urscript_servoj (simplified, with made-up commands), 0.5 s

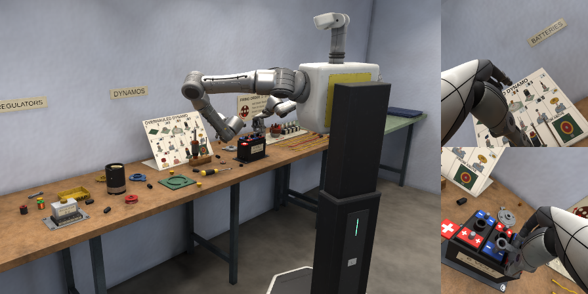R joints 72 33 -92 96 35 -57 82, 683 12 964, 0 0 -100, 95 31 0, 1, tips 18 38 122, 19 62 123, 7 48 68, -11 47 60. L joints 68 68 -119 116 -30 -85 143, 636 329 1042, 72 12 -69, -66 -20 -72, 74, tips 9 10 133, 17 -112 134, 6 -47 80, -11 -43 71. Torso joints 848. Base. Camera -1166 1043 1538, 88 -37 -30, -39 -92 1
right: servoj([1.2592, 0.5752, -1.6027, 1.6765, 0.6098, -0.9864, 1.4262])
right: rq_move(254)
right: set_thumb([0.018, 0.038, 0.122])
right: set_index([0.019, 0.062, 0.123])
right: set_middle([0.007, 0.048, 0.068])
right: set_ring([-0.011, 0.047, 0.060])
left: servoj([1.1785, 1.1920, -2.0815, 2.0268, -0.5298, -1.4899, 2.4918])
left: rq_move(73)
left: set_thumb([0.009, 0.010, 0.133])
left: set_index([0.017, -0.112, 0.134])
left: set_middle([0.006, -0.047, 0.080])
left: set_ring([-0.011, -0.043, 0.071])
set_torso([0.848])
set_base([0.000, 0.000, 0.0000])

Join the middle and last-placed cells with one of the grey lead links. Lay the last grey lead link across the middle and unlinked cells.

right: servoj([1.2344, 0.5707, -1.6064, 1.6605, 0.5727, -0.9665, 1.4269])
right: rq_move(255)
right: set_thumb([0.014, 0.051, 0.117])
right: set_index([0.021, 0.050, 0.117])
left: set_thumb([0.009, 0.011, 0.133])
left: set_ring([-0.011, -0.043, 0.072])
set_base([0.000, 0.000, -0.0001])
